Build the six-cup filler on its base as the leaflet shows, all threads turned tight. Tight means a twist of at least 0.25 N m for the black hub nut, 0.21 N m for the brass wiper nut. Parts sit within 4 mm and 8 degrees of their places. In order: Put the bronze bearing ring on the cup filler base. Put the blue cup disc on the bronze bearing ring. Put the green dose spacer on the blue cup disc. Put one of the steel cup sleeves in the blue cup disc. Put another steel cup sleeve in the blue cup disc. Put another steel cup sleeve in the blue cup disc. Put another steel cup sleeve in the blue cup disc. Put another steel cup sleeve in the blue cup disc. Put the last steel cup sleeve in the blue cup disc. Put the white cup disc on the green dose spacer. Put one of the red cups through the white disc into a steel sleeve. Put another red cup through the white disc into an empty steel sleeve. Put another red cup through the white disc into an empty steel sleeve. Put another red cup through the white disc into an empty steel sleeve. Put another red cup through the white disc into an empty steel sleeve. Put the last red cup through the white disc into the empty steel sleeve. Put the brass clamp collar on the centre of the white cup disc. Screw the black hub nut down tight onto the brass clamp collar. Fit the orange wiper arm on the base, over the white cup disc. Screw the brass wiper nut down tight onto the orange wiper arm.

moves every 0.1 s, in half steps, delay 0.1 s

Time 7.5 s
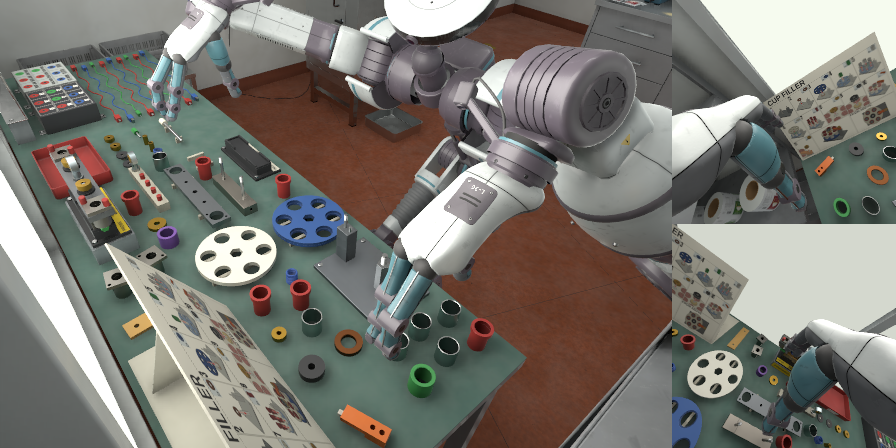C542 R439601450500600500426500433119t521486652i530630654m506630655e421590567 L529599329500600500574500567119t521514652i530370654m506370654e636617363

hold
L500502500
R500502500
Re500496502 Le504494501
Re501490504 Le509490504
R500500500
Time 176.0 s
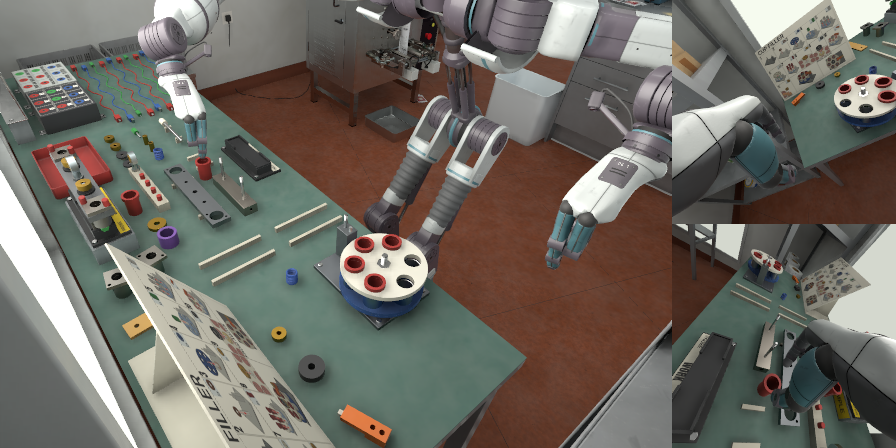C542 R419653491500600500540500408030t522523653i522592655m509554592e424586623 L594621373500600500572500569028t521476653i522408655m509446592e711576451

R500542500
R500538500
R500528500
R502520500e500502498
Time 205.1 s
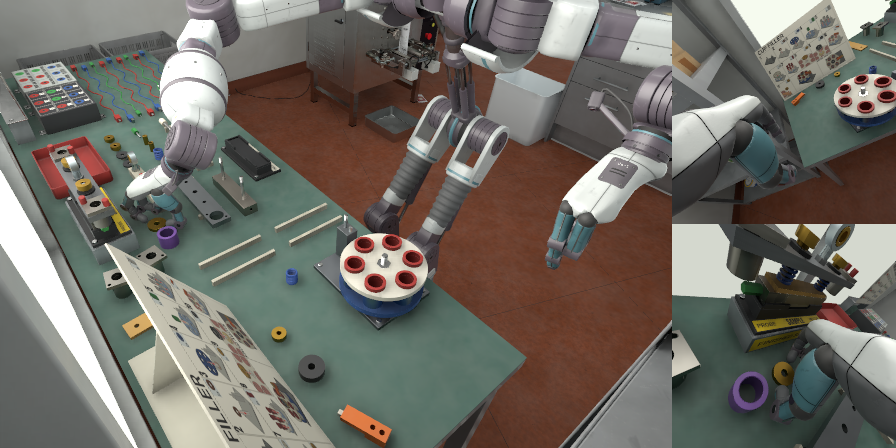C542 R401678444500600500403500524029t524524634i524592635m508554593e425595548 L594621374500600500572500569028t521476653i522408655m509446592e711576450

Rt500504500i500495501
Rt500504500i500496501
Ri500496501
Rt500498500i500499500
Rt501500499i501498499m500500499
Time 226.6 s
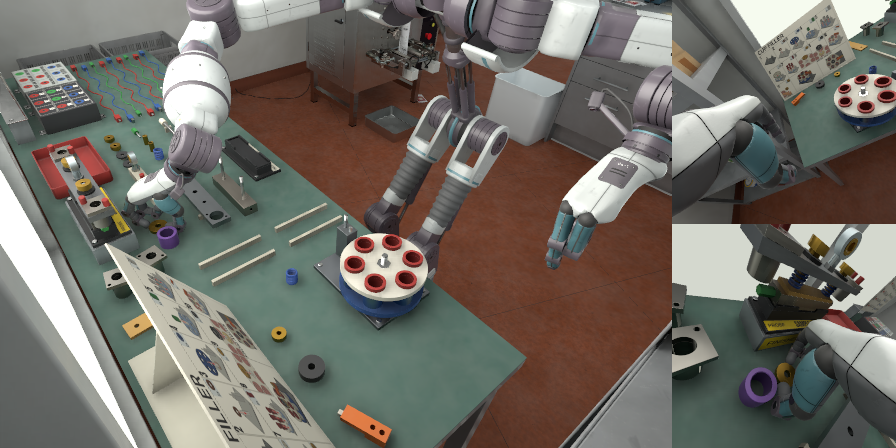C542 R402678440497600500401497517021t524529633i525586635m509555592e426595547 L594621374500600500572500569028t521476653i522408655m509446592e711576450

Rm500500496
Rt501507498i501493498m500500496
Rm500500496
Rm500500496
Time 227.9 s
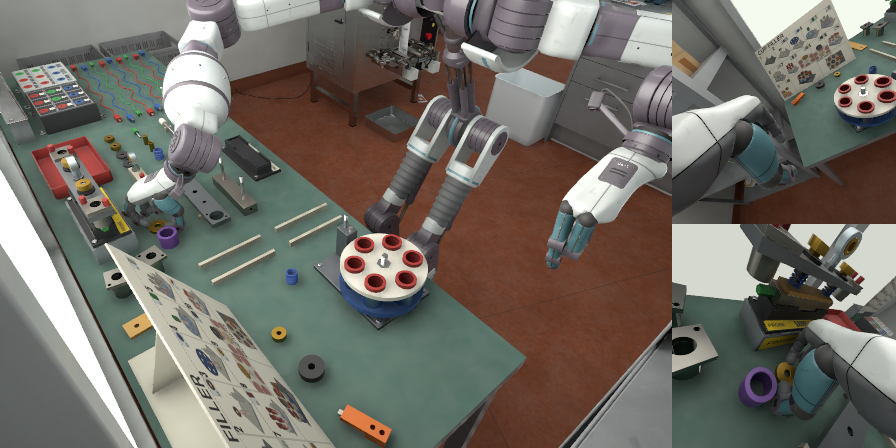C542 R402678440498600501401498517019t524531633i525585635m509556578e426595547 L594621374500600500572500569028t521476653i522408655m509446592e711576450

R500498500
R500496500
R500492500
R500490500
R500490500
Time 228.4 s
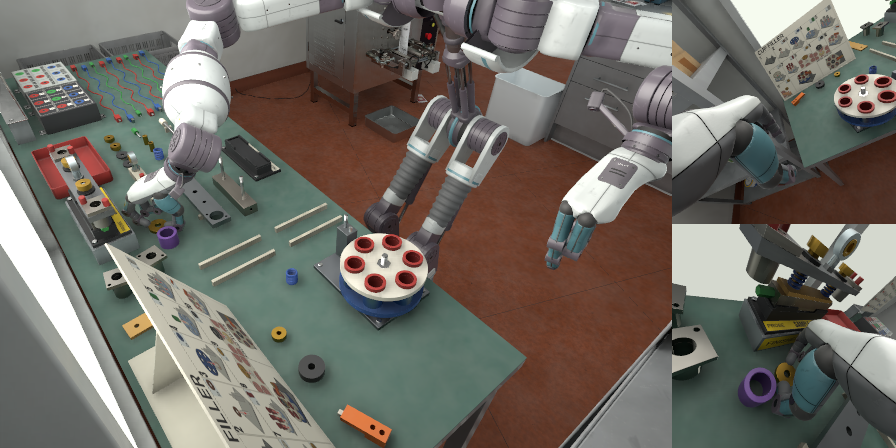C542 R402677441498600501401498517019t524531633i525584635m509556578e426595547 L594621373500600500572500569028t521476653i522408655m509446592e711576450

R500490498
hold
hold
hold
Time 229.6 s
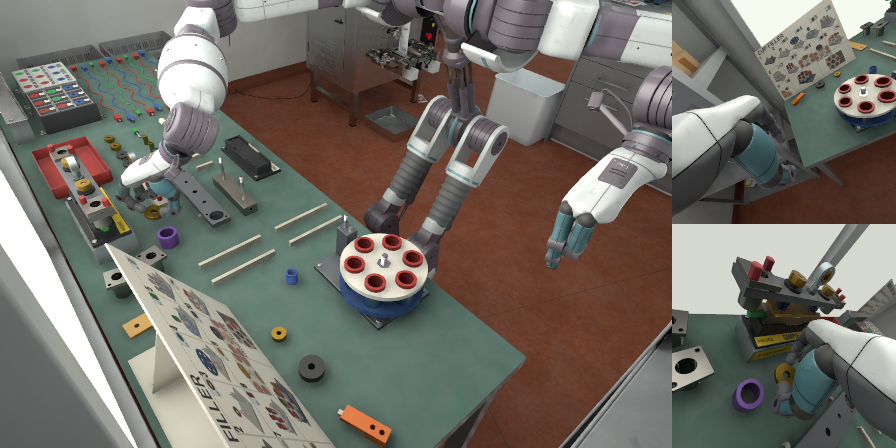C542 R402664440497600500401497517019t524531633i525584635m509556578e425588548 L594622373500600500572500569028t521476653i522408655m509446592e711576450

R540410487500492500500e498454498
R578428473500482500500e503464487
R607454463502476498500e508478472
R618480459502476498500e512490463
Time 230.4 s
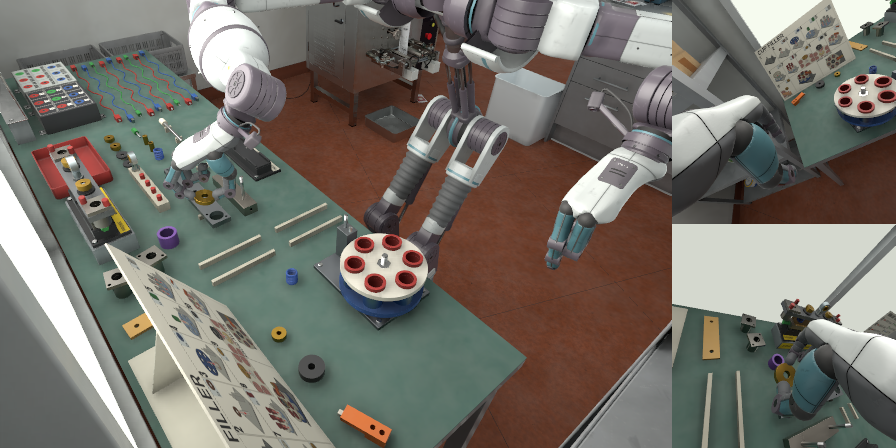C542 R440645427497600500400497491019t524531633i525584635m509556578e428578538 L594621373500600500572500569028t521476653i522408655m509446592e711576450

R624498459502476498500e530500440
R622498458502476498500e534502438
R624496457500476498500e538500437
R624498459500478498500e542502436
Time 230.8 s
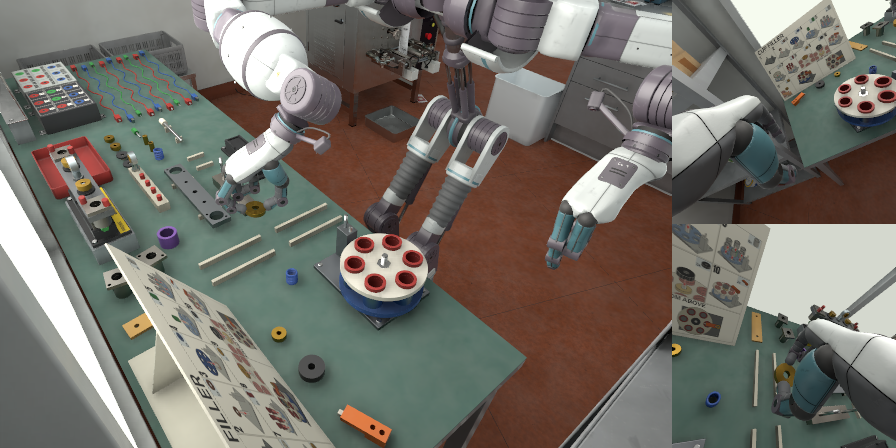C542 R467644418498600500404498473019t524531633i525584635m509556578e434578525 L594621373500600500572500569028t521476653i522408655m509446592e711576450

R622496458500478498500e547502435
R622498458500476498500e551502434
R624500457500476498500e555502433
R624500459500476498500e558504435
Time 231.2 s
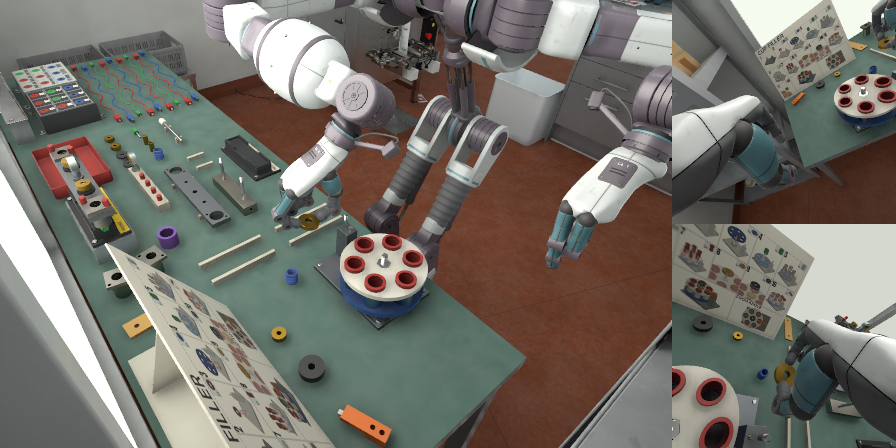C542 R494644409499600500410499457019t524531633i525584635m509556578e445578510 L594621373500600500572500569028t521476653i522408655m509446592e711576450

R620498460500476498500e560502438
R614502461500478498500e560524444
R597506467500482498500e554546456
R575510476500486498500e544540466
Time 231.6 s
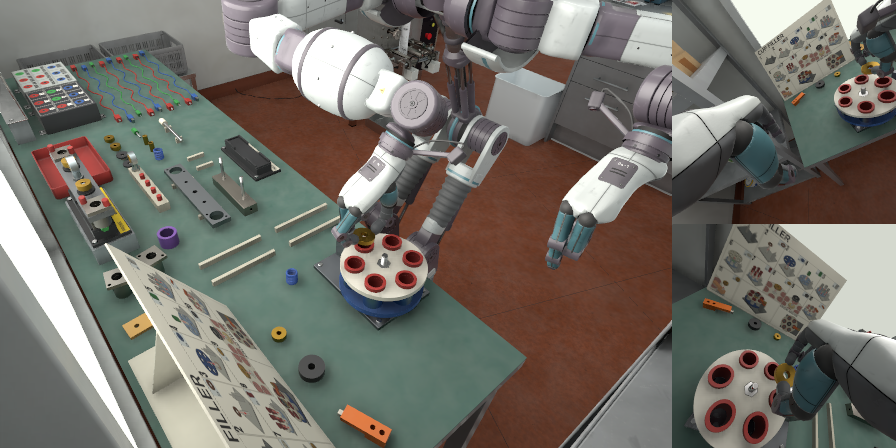C542 R520645400500600500419500442019t524531633i525584635m509556578e458580496 L594622373500600500572500569028t521476653i522408655m509446592e711576450

R544512485498490500500
R521518493
R508512498500498498500
R502508500
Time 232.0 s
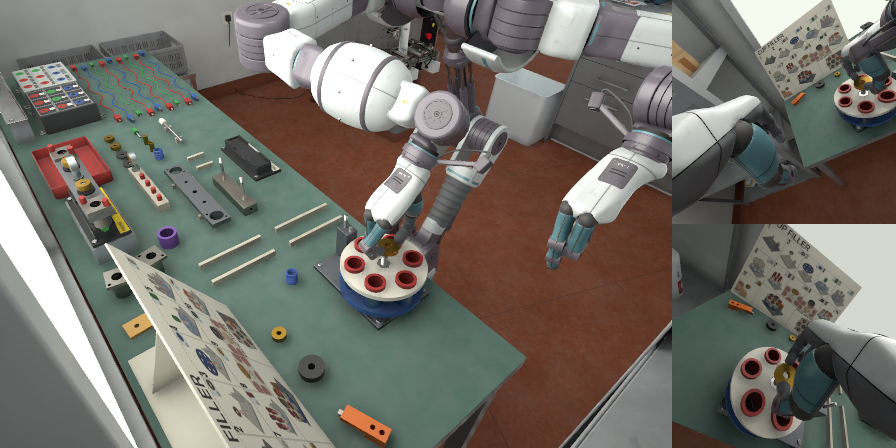C542 R529648397500600500422500437019t524531633i525584635m509556578e465586491 L594621373500600500572500569028t521476653i522408655m509446592e711576450

Rt502506497
hold
hold
R496502501502500489500
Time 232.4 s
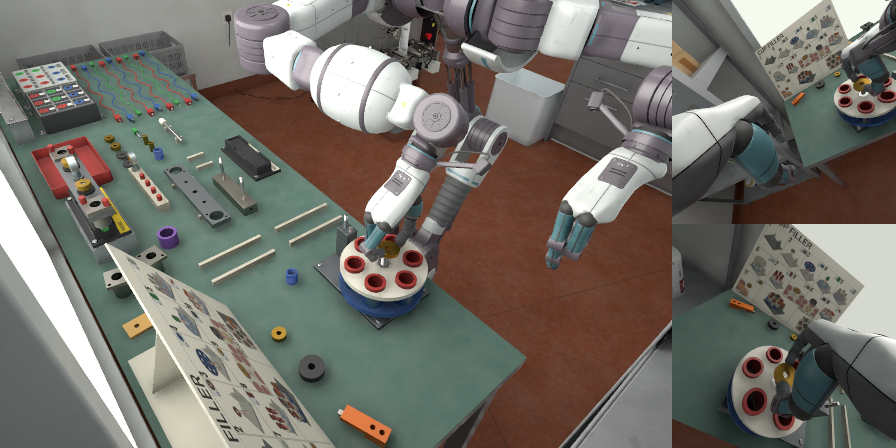C542 R529648397500600500422500437019t526531633i525584635m509556578e465587491 L594621373500600500572500569028t521476653i522408655m509446592e711576450

R494506501504500479500
R494510501505500474500
R494508501505500474500
R496506499503500483500
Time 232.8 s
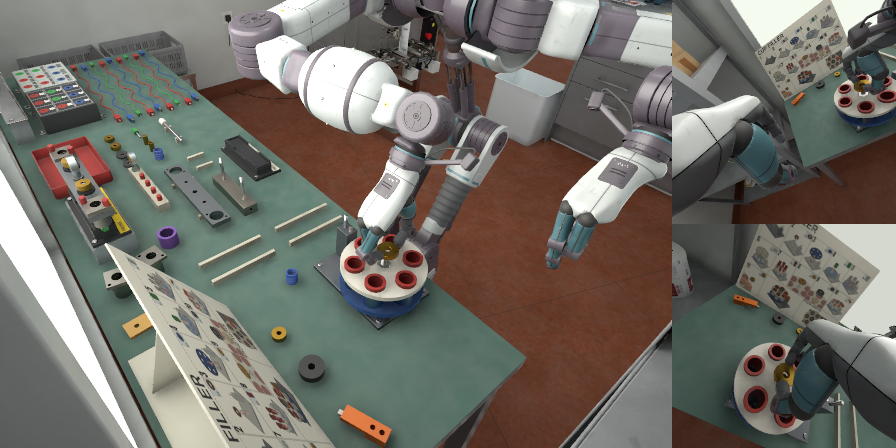C542 R528650397515599503423514437019t526531633i525584635m509556578e462591495 L594621374500600500572500569028t521476653i522408655m509446592e711576450

R498504500
R500504500
R498506500
R494508499e498496500
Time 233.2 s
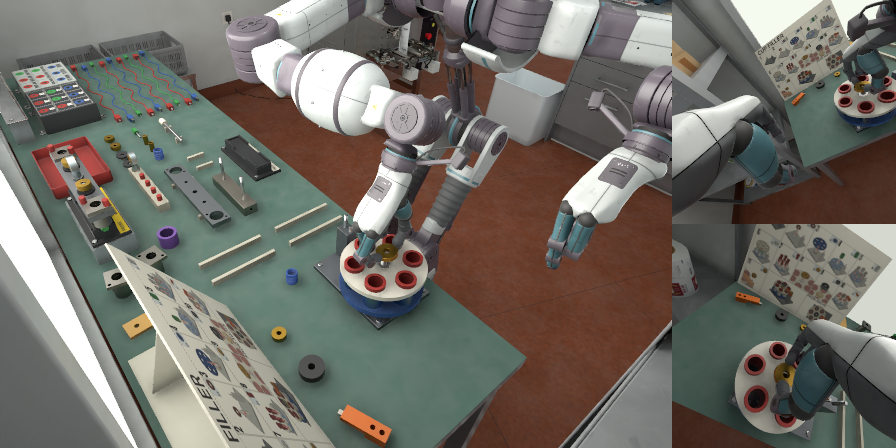C542 R528651397520598504424518437019t526531633i525584635m509556578e460594497 L594621373500600500572500569028t521476653i522408655m509446592e711576450

R494506499
R498506500
R504504501t499506498
R504504499
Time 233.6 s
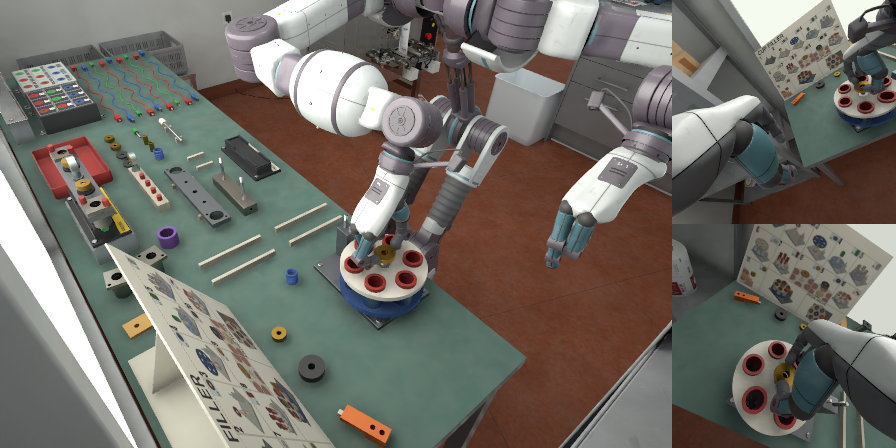C542 R527652397520598504424518437019t526531633i525584635m509556578e459594497 L594621374500600500572500569028t521476653i522408655m509446592e711576450

hold
hold
hold
R502510500
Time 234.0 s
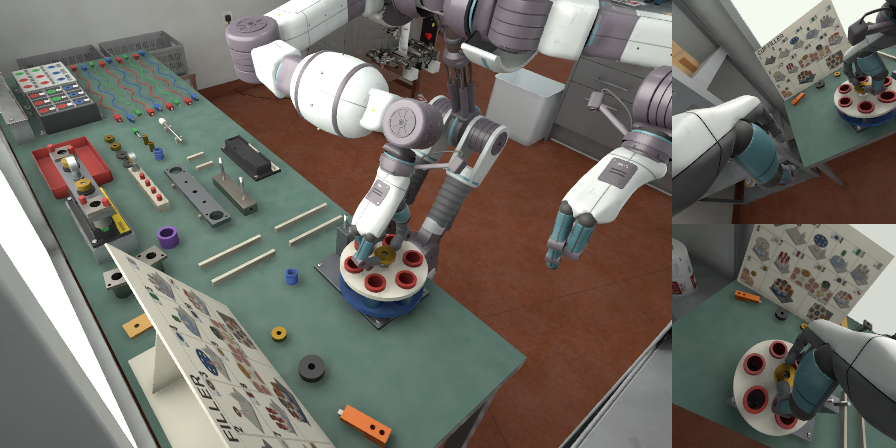C542 R528653397520598504424518437019t524531634i525584635m509556578e459594497 L594621373500600500572500569028t521476653i522408655m509446592e711576450

R502522500
R500524500
R500514500
R500506500
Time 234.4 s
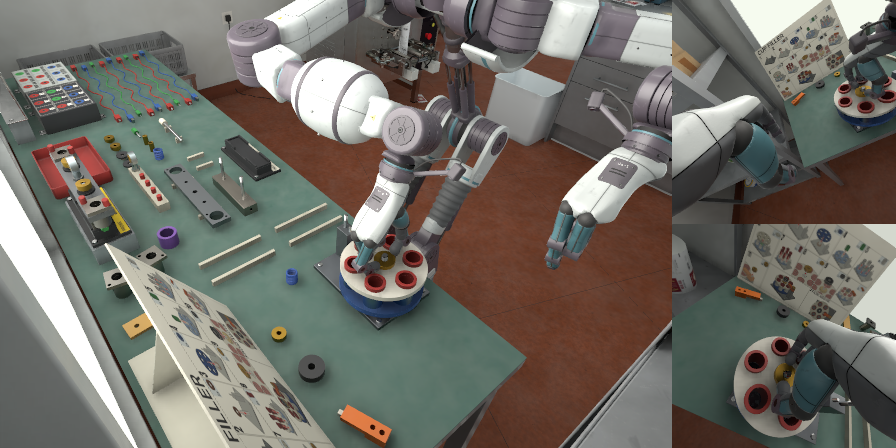C542 R528657397520598504424518437019t524531634i525584635m509556578e460597497 L594621373500600500572500569028t521476653i522408655m509446592e711576450

hold
hold
hold
Lt500504501i501494501m499500505
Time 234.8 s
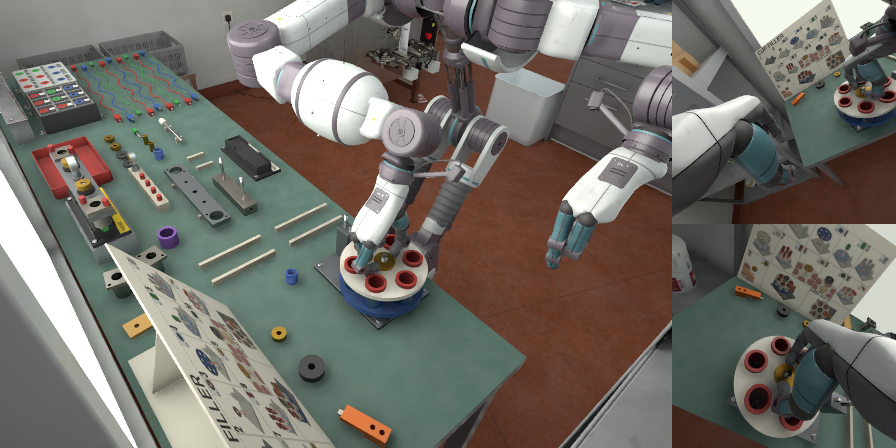C542 R528657397520598504424518437019t524531634i525584635m509556578e460597497 L594621374500600500572500569028t521476653i522408655m509446592e711576450

Lt500515502i502486502m499497524
Lt500525501i505475501m497472550
Lt500532498i508473499m500433554
Li507477497m500436536
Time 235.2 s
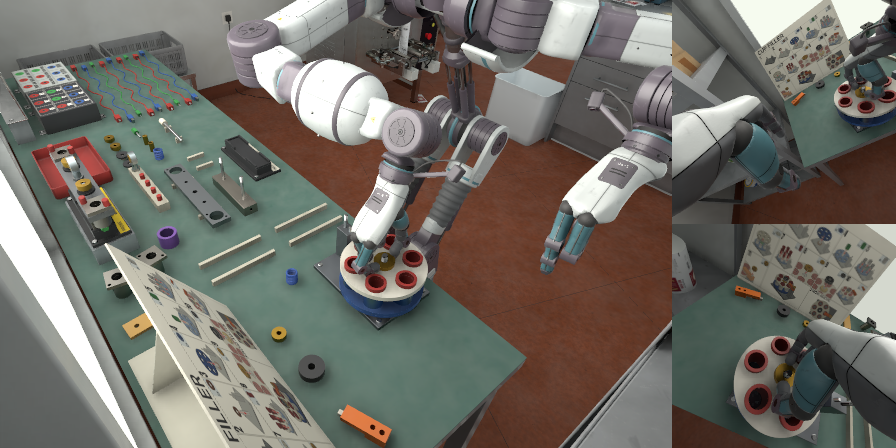C542 R528657397520598504424518437019t524531634i525584635m509556578e460597497 L594621373500600500572500569063t521494655i525389657m506434632e711576450

Lt500514497i507486497m503452511
Lm502479501
hold
Lm501496500
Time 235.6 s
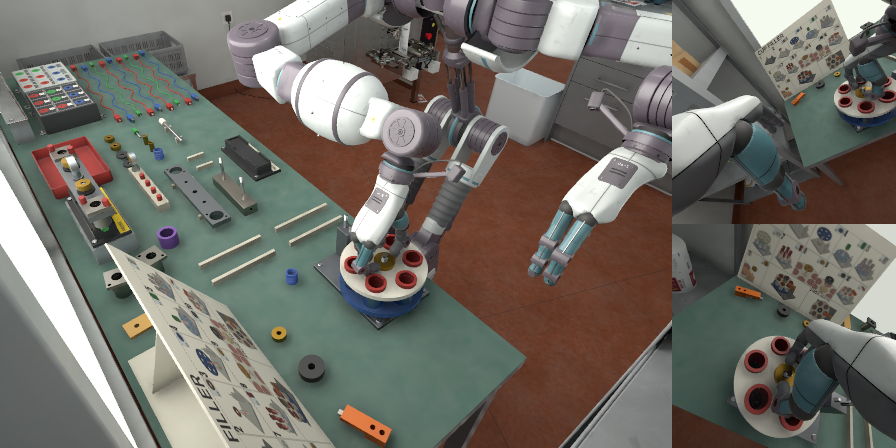C542 R528657397520598504424518437019t524531634i525584635m509556578e460597497 L594621373500600500572500569119t521513652i533370653m509372655e711576450

hold
Rt501504498i501496499 Lt500492501i500506501m500502499
Rt500501500i500499500 Lt500489501i500510501m500506499
Rt500499500i500501500 Lt500487501i500512501m500509500
Lt500488500i500511500m500510500
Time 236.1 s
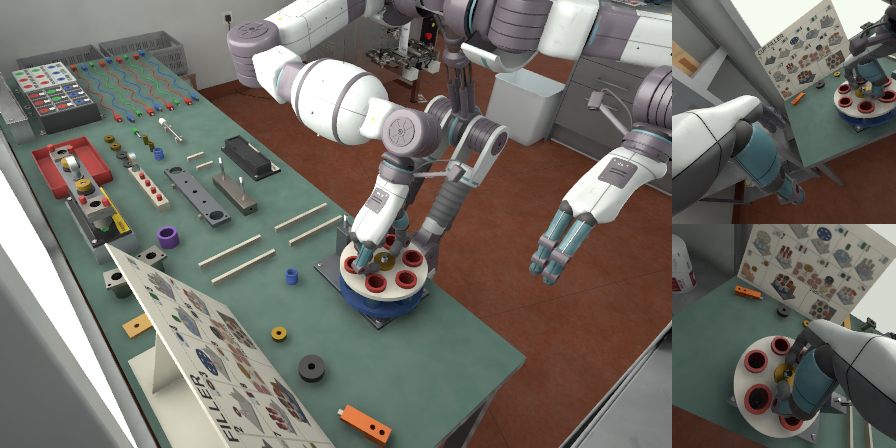C542 R528657397520598504424518437019t524531634i526585635m509556578e460597497 L594621374500600500572500569108t521505653i534378654m509374654e711576450

Rt500499500i500502500 Lt500489500i500510500m500511500
Rt500498500 Lt500489500i500510500m500511500
Rt500496500i499504500 Lt500489500i500511500m500511500
Rt500496500i499505500 Li500511500m500511500
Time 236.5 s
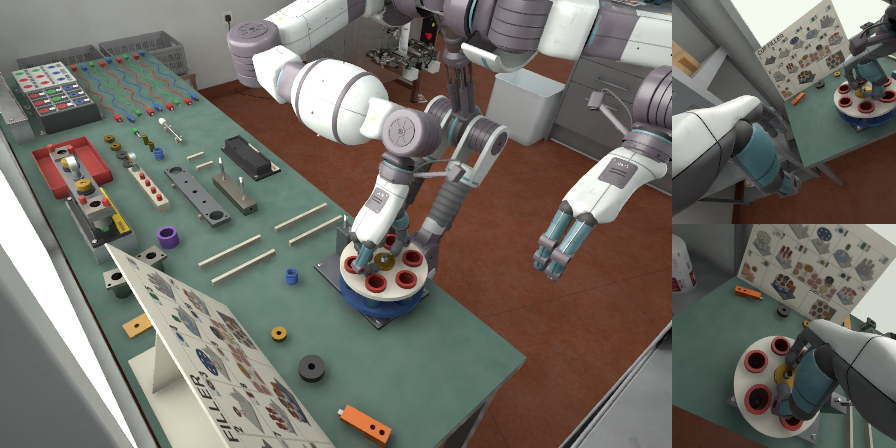C542 R528657397520598504424518437022t524529634i525586635m509556578e460597497 L594621373500600500572500569081t521491653i534391655m509388654e711576450

Li500511500m500511500
Lt500497500i500505500m500511500
Ri500501500 Lt500497500i500504500m500505500
Lt500496500m500504500
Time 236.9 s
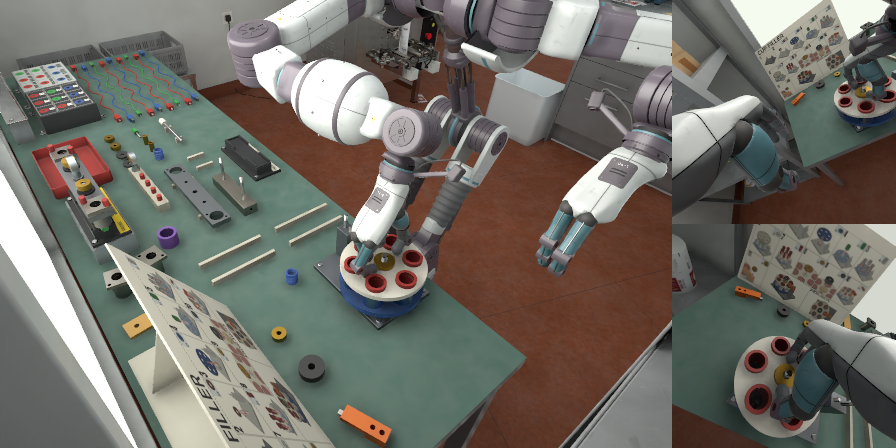C542 R528657397520598504424518437027t524526634i525590635m509556578e460597497 L594621374500600500572500569062t521484653i534402655m509401654e711576450

Lt500501500i500501500m500500501
Lt500496500i500502500m500503500
Lt500499500i500501500m500501500
Lt500496500i500502500m500502499
R500500500 Lt500499500i500499500m500499500
Ri500499500 Lm500499500
R498492500 Lm500499500
R497466503
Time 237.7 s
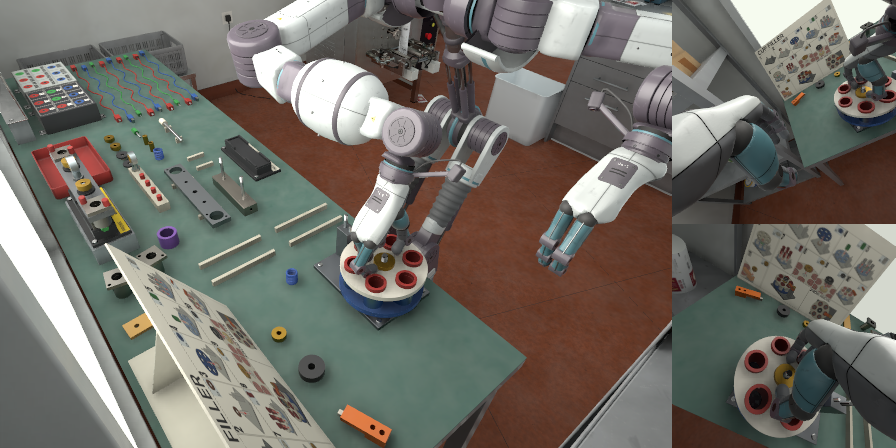C542 R528657397520598504424518437027t524526634i525590635m509556578e460597497 L594621373500600500572500569056t522480653i534404655m509404654e711576450

R486444511500502502500m500499505e485466505 L491500498500496500500
R460444531499506504500m500499507e466462524 L466502493500486500500
R433454549499510506500m500501509e450468543 L440508486500476500500
R418462556499512504500m500500508e444474553 L419516483500468500500
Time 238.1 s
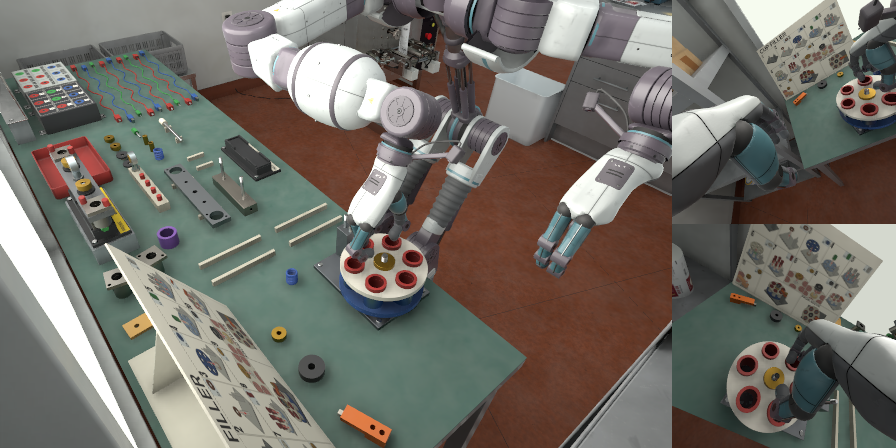C542 R524647400518598503423516439026t524526634i525589635m509555582e456592499 L592622373500600500569500572056t522480653i534404655m509403654e710575447

R416466559501512504500m500500507e445476557 L410526480500464498500
R418468558501510506500m500499505e447478558 L410532480500464498500
R422468557501510506500e451476559 L412532480498464500500
R421470560501512506500e452478563 L412534480498462500500
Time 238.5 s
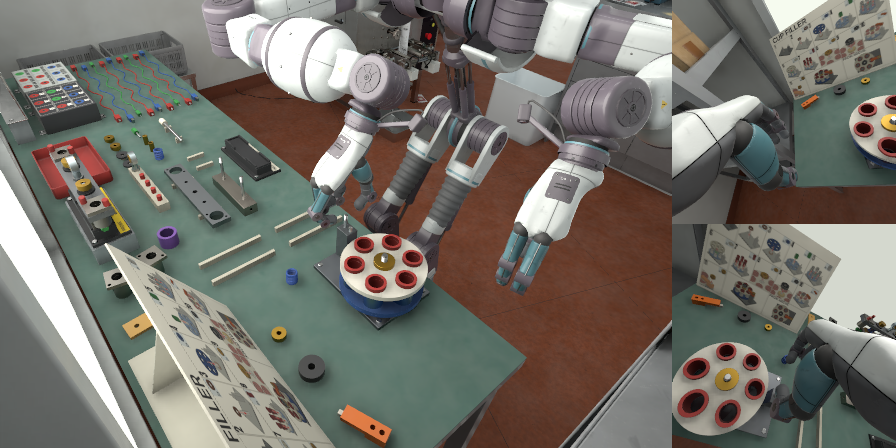C542 R506639413514599500417512445026t524526634i525589635m509555592e444586512 L573626369500600501549499587056t522480653i534404655m509403654e697574428

R419466560502512508500e454474565 L412532480498462498500
R419470560502510508500e459476566 L410534482498464498500
R420470558501510506500e461476568 L410534482498464498500
R420468558501512506500e464476569 L412534480500462498500
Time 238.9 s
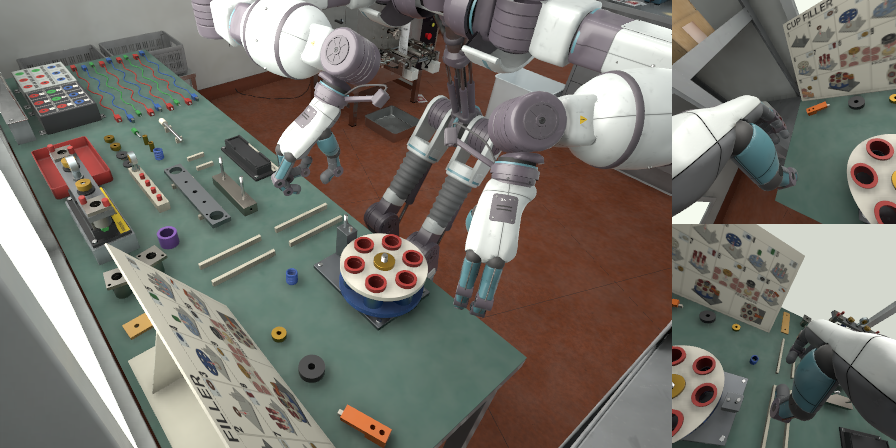C542 R489632426509600499412508452026t524526634i525589635m509554593e434581527 L555634364500600500523500597056t522480653i534404655m509403654e677575408

R420470558503512505500e464478571 L414536479500462500500
R420470558501510506500e468478572 L412534480498464500500
R420472558501510506500e471468576 L412534482500464498500
R422472557502510508500e477442572 L412532482500464498500
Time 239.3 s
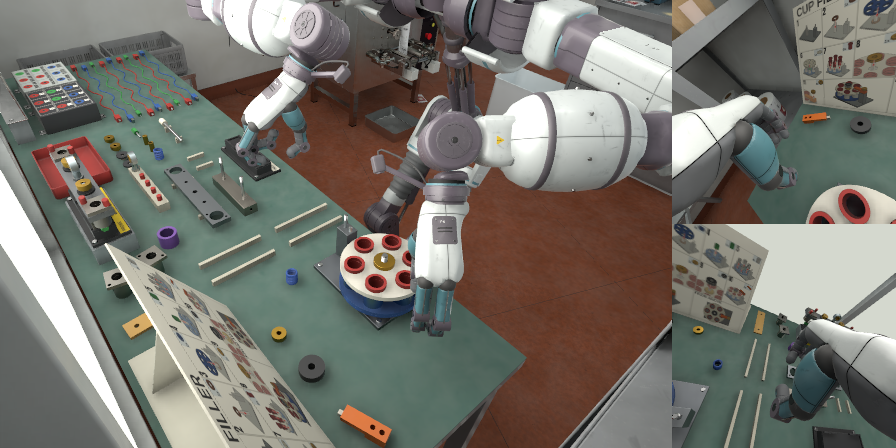C542 R472626439505600499408504460026t524526634i525589635m509554593e426577543 L536641360499600500495499600056t522480653i534404655m509403654e651578393

R426478555503510505500e482450567 L412534482498464498500
R440490545503508503500e486476558 L414536479498462498500
R458496532501506504500 L414534479498462500500
R479500515 L416538479500464500500
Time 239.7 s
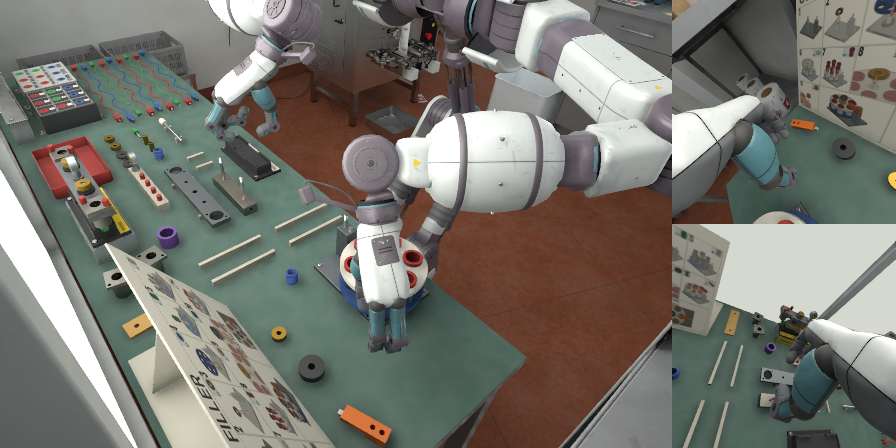C542 R456621450501600500406501467026t524526634i525589635m509554593e421568558 L517648355500600500467500594056t522480653i534404655m509403654e623582385

L420540480500466500500
R502500498 L429536482498468500500
L444534487498474498500e417516505
L466528493498484500500
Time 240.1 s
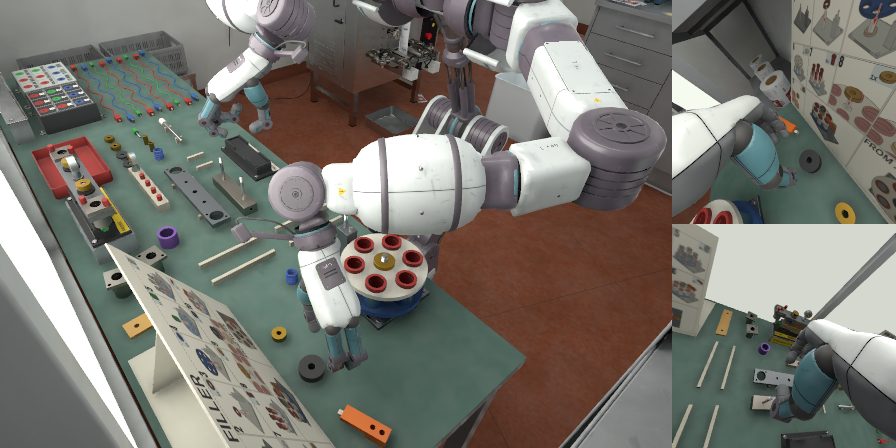C542 R453621452500600500405500468026t524526634i525589635m509554593e421568560 L500656351500600501443499582056t522480653i534404655m509403654e598588384

L485520497498492500500
L498512498
L502508500
hold
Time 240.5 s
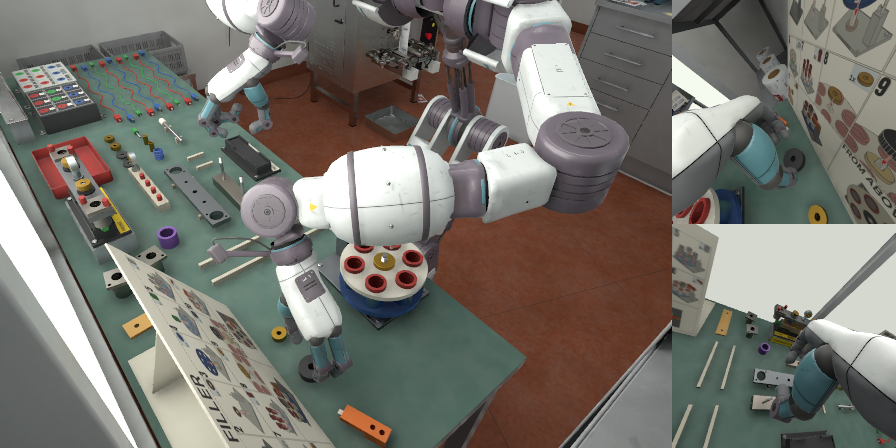C542 R453621452500600500405500468026t524526634i525589635m509554593e421568560 L495661350500600500437500578056t522480653i534404655m509403654e590590385

hold
hold
hold
L504522499
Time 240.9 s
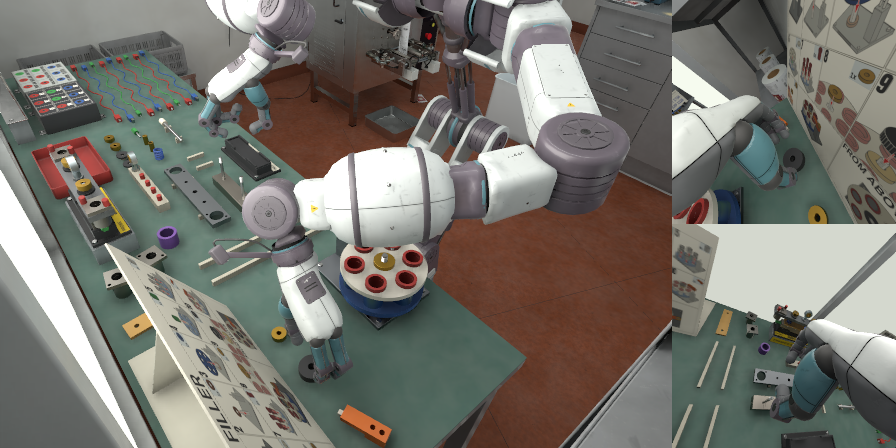C542 R453621452500600500405500468026t524526634i525589635m509554593e421568560 L495661350500600500437500578056t522480653i534404655m509403654e591590385

L507544496
L505546497
L502530500
L500518500
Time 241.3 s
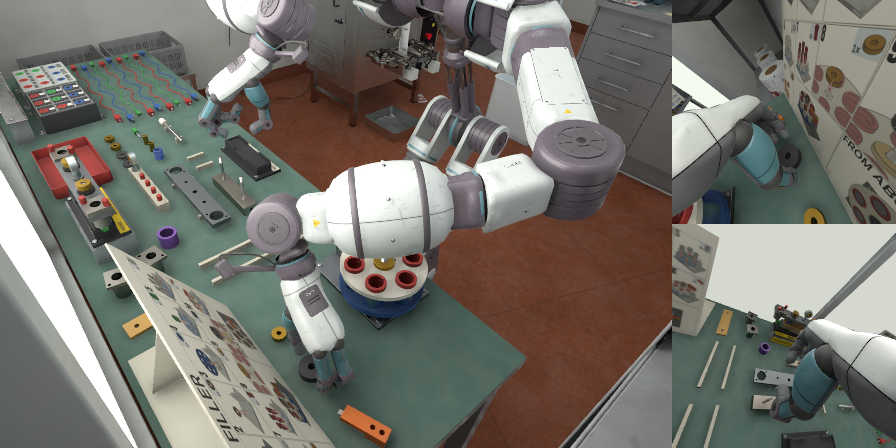C542 R453621452500600500405500468026t524526634i525589635m509554593e421568560 L496669350500600500437500578056t522480653i534404655m509403654e591593385

L500512500
hold
L500504500
hold
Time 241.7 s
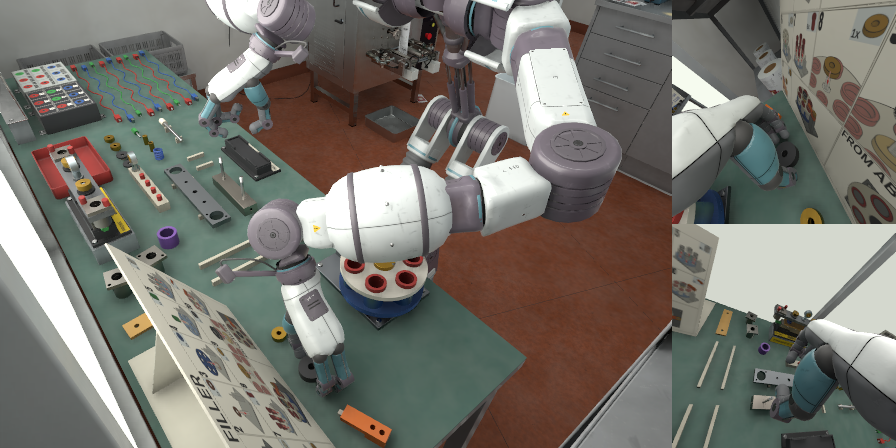C542 R453621452500600500405500468026t524526634i525589635m509554593e421568560 L496671350500600500437500578056t522480653i534404655m509403654e591595385

hold
Lt500499500i500502500m500501500
Lt500495500i500505500m500505500
hold
Li500505500m500504500
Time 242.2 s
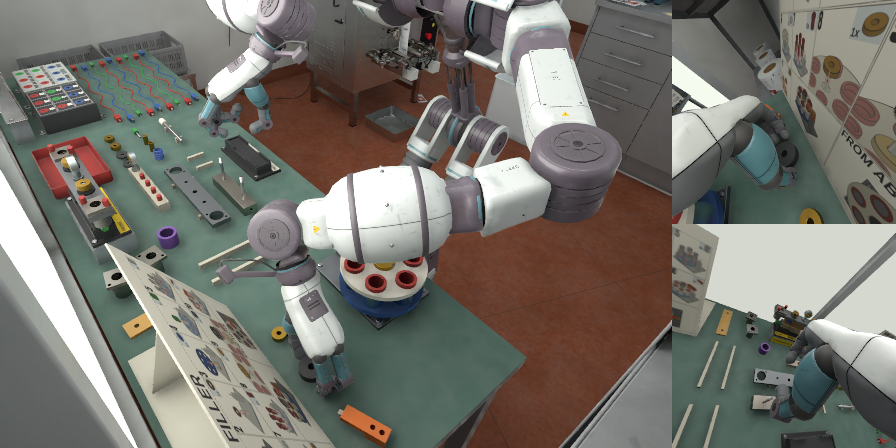C542 R453621452500600500405500468026t524526634i525589635m509554593e421568560 L496672350500600500437500578053t522479653i534406655m509405654e591595385

Lt500497500i500505500m500504500
Lt500497500i500505500m500504500
Lt500497500i500505500m500504500
Lt500496500i500505500m500504500
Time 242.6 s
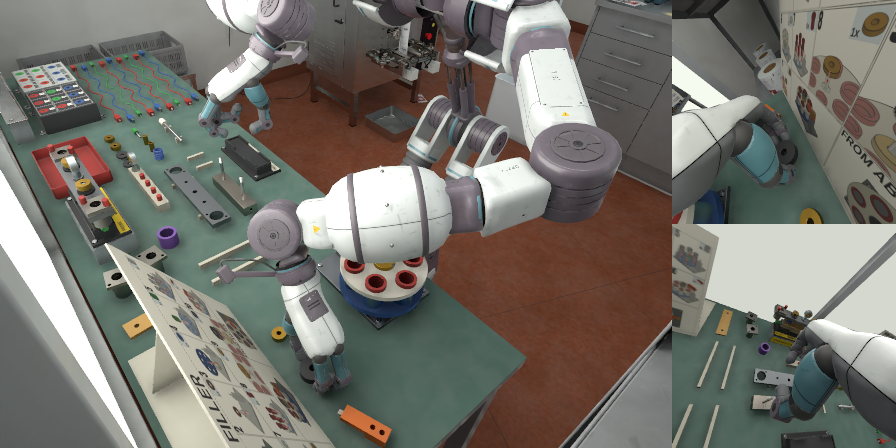C542 R453621452500600500405500468026t524526634i525589635m509554593e421568560 L496672350500600500437500578043t522475653i534412655m509411654e591595385

Lt500501500i500499500m500504500
Li500499500m500504500
Lt500495499i500504499m500501499
Lt501485497i499509498m500504498
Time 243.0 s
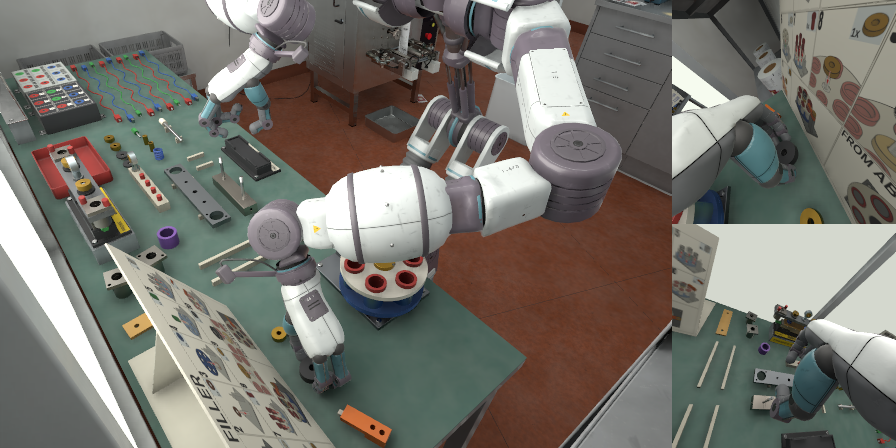C542 R453621452500600500405500468026t524526634i525589635m509554593e421568560 L496671350500600500437500578041t522475653i534413655m509414654e591595385

Lt501476495i499512497m500508497
Lt502475494i498512497m500510497
L500494502t502477495
L506474511i498513497m499510497e509482496
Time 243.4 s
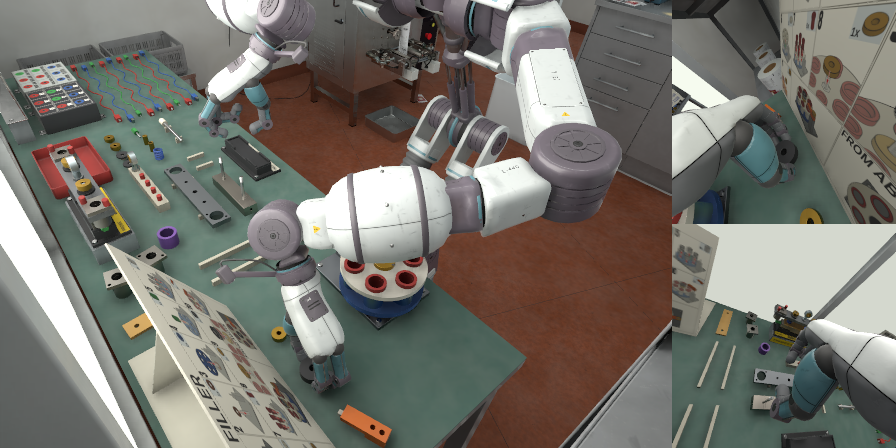C542 R453621452500600500405500468026t524526634i525589635m509554593e421568560 L496672350500600500437500578037t521472653i534414654m509415654e591595385

L515450523e521472493
L527436541i499513497e533470493
L541434559t502479496i499512498m500508498
L547438568t502477495i499513497m500509497
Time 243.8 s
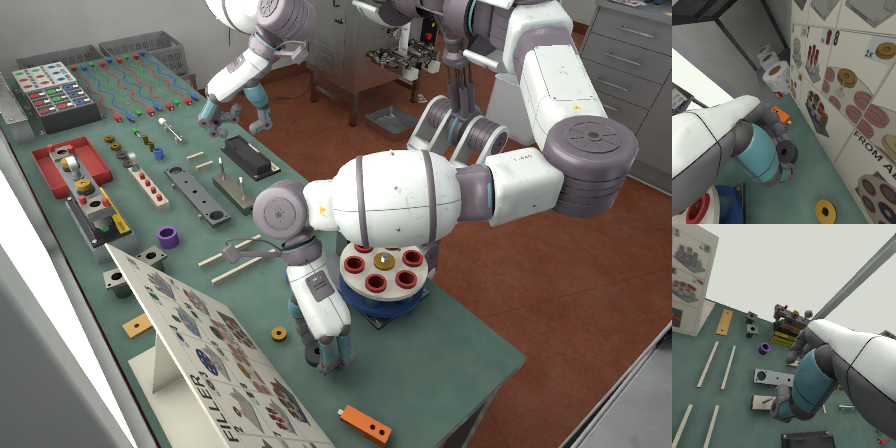C542 R453621452500600500405500468026t524526634i525589635m509554593e421568560 L499663355500600500437500578037t521472653i534415654m509415654e595590384

L548444572e544456495
L548448574e536428494
L548448574e532420497
L551452577e531422502
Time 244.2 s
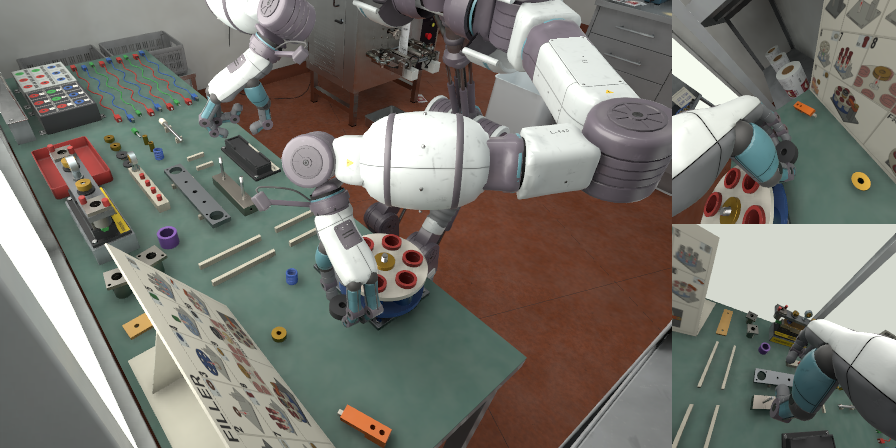C542 R453621452500600500405500468026t524526634i525589635m509554593e421568560 L510650370499600499437500578037t521472653i534415655m509415654e605580383

L554454579e528424504
L554460579e526428507
L553472577e524444507
L542484565e514452507
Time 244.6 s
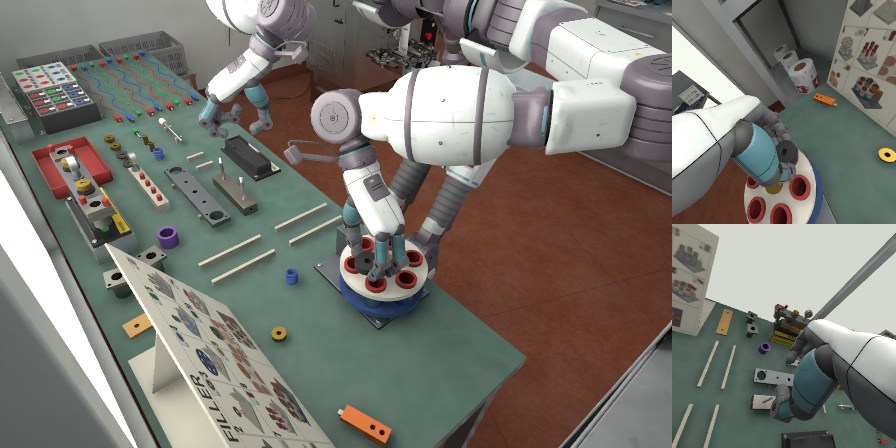C542 R454622453500600500405500468026t524526634i525589635m509554593e421569560 L521641387499600499437501578037t521472653i534415655m509415654e612565384

Ri500501501 L533510550e511484502
L516516527e506500499
L508522510e500510498
Re502496500 L502516502e497504497
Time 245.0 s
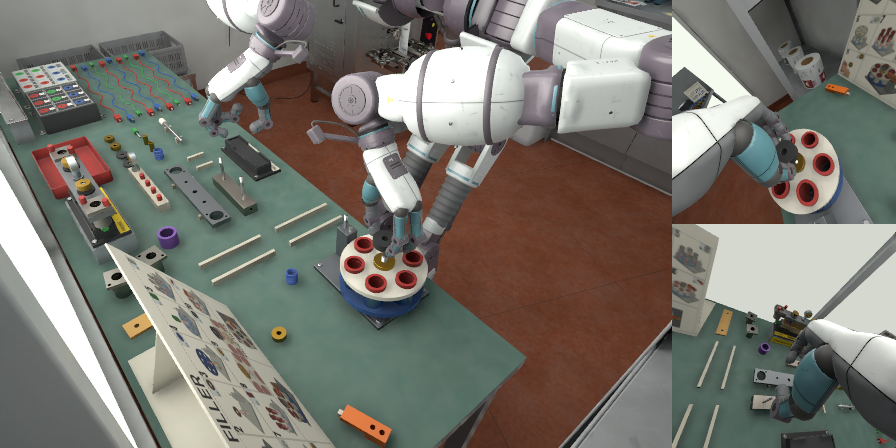C542 R453621452500600500405500468026t524526634i525590635m509554593e421568560 L528641398499600499437500578037t521472653i534415655m509415654e615560385

L500508500
hold
hold
Lt503477495
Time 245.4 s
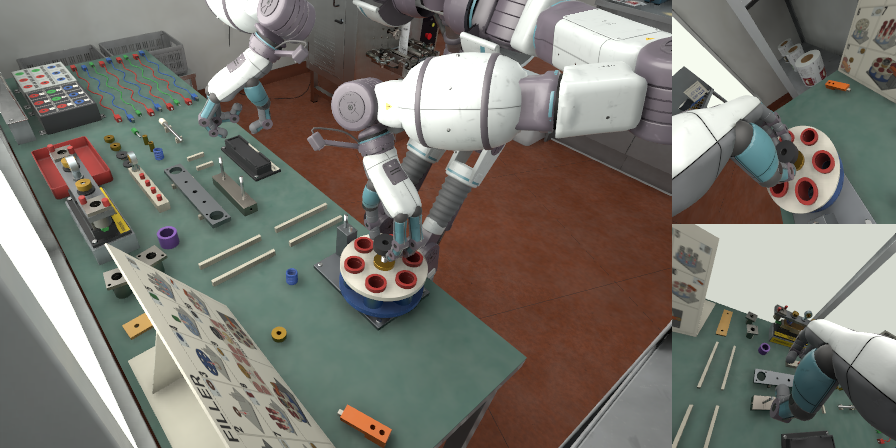C542 R453622452500600500405500468026t524526634i525590636m509554593e421568560 L529643398500600500437500578037t521472653i534415655m509415654e614560385

hold
L500502500
L502506500502500498500
L504510499
